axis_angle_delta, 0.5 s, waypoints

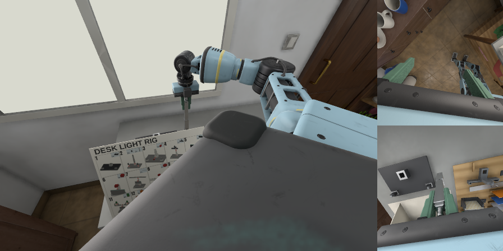R 450 -466 1055, 0 0 -100, -56 -83 0, 18. L 347 478 1215, 0 0 -100, 0 -100 0, 110. Base. Head -49 43. Camera 78 -62 1440, 48 -55 -68, -75 -66 0

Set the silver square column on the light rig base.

right position: 12.5 12.5 -1.5; rotation: 0.04 -0.02 1.00 0.5; gripper: 0.0
left position: 0.0 0.0 0.0; rotation: -0.62 -0.78 0.02 0.1
head: 0.1 0.0
